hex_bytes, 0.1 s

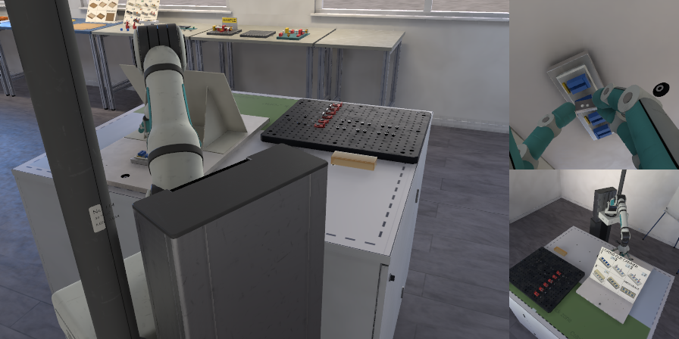R -311 552 1271, -11 99 -6, -98 -10 17, 147, tips 0 -118 127, 9 -1 146, 6 8 147, -69 95 130, -25 -7 146. Base. Camera 624, -2 45 89, 100 4 0

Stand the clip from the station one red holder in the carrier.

7DE7EF82C80E84279E146800800800800800800800800800800800800800800800800800800
